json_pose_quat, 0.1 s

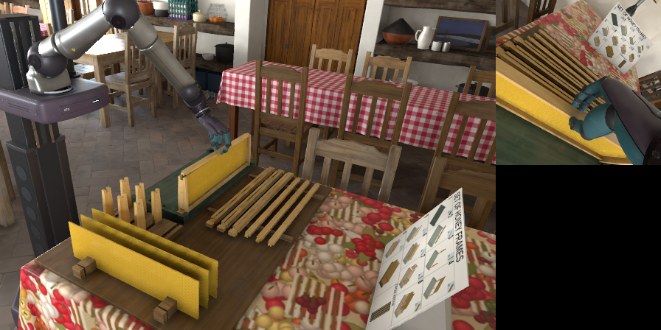R 553 279 940, 3 -2 -100, 100 2 3, 14, tips 15 34 124, 23 63 125, 6 63 124, -10 43 56, -22 42 51. Base. Camera 1234 -802 1526, -41 79 -45, 88 48 5
{"arm": {"position": [0.553, 0.279, 0.940], "rotation": [0.019, 0.701, 0.713, 0.004], "gripper": 0.014, "thumb": [0.015, 0.034, 0.124], "index": [0.023, 0.063, 0.125], "middle": [0.006, 0.063, 0.124], "ring": [-0.010, 0.043, 0.056], "little": [-0.022, 0.042, 0.051]}, "base": [0.000, 0.000, 0.000]}

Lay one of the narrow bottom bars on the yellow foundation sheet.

{"arm": {"position": [0.552, 0.281, 0.938], "rotation": [0.017, 0.702, 0.712, 0.006], "gripper": 0.001, "thumb": [0.016, 0.048, 0.119], "index": [0.023, 0.056, 0.123], "middle": [0.006, 0.057, 0.121], "little": [-0.021, 0.042, 0.051]}}
